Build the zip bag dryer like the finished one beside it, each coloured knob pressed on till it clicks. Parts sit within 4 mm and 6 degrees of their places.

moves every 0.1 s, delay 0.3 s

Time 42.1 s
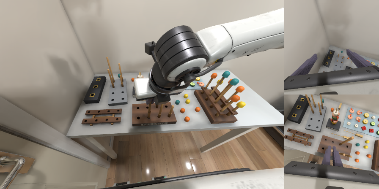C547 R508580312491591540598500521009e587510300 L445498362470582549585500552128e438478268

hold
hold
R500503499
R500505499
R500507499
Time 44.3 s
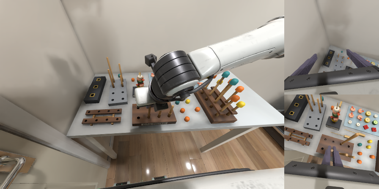C547 R508587312491590542598500521009e586513302 L445498362470582549585500552128e438478268

R500507498
R501504498
R500497501499500501506
R500495500
R500496500
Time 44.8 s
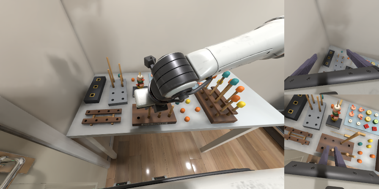C548 R508588311492591541598499521023e585513301 L445498362470582549585500552128e438478268

R500492501
R500485501e501489495
R500478500
R500474499
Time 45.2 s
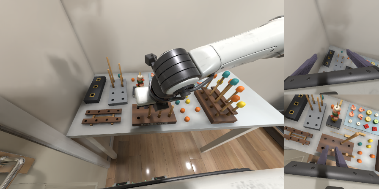C547 R508586311491591540598500521027e586513301 L445498361470582549585500552128e438478268

R500473500
R500474500499500499500
R501482499494500498500
R500491497489500498500
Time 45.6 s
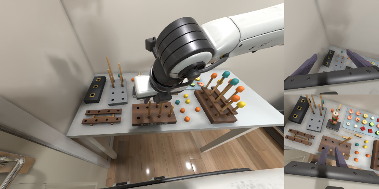C547 R508574312491591540598500521027e587506298 L445498362470582549585500552128e438478268

R501496497486500497500
R501499496485500497500
R500500497489500497500
R500500498493500498500
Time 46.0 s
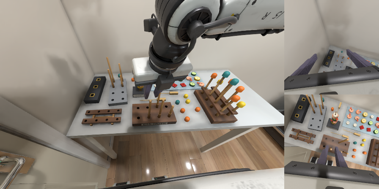C547 R508569311494596527598500521027e587506298 L445498362470582549585500552128e438478268

R500500499496500499500
hold
hold
R500501500500500500473
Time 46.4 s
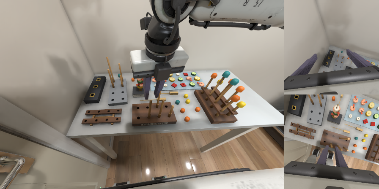C547 R508568310497599514598500521027e585507299 L445498362470582549585500552128e438478268

hold
hold
hold
hold
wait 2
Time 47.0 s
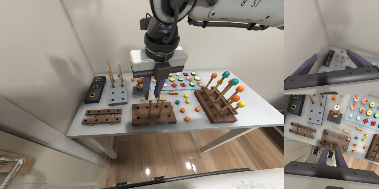C547 R508569310497599513598500521015e585507299 L445498362470582549585500552128e438478268

R501504500
R501508500
R500512500
R499513500e500502501
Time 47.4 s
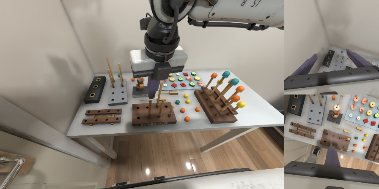C547 R508569310497599514598500521000e585508299 L445498362470582549585500552128e438478268

R500513500
R500513500
R500512500
R501514499
